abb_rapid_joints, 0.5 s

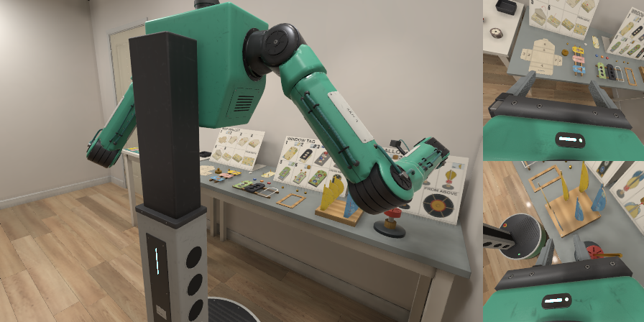R joints -15 40 25 96 81 -89 101, 421 -503 189, 26 58 -77, 91 -41 1, 40. L joints -29 19 59 121 78 -80 145, 330 560 302, 76 -23 -61, -17 -97 15, 110. Torso joints 855. Base. Camera -557 -529 500, 81 53 -26, 55 -83 2
T_ROB_R: MoveAbsJ [-14.5,40.2,25.4,96.2,81.4,-89.5,101.1], vmax, fine, tool0;
T_ROB_R: g_MoveTo 40.2;
T_ROB_L: MoveAbsJ [-28.6,19.4,59.3,121.0,77.9,-79.8,144.7], vmax, fine, tool0;
T_ROB_L: g_MoveTo 110.0;
Set_torso [854.7];
Set_base [0.0,0.0,0.0];

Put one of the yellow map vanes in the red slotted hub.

T_ROB_R: MoveAbsJ [-0.2,56.3,-2.2,96.3,84.0,-100.1,74.0], vmax, fine, tool0;
T_ROB_R: g_MoveTo 28.1;
T_ROB_L: MoveAbsJ [-28.6,19.3,59.3,120.9,77.8,-79.8,144.6], vmax, fine, tool0;
Set_base [0.0,-0.2,0.0];
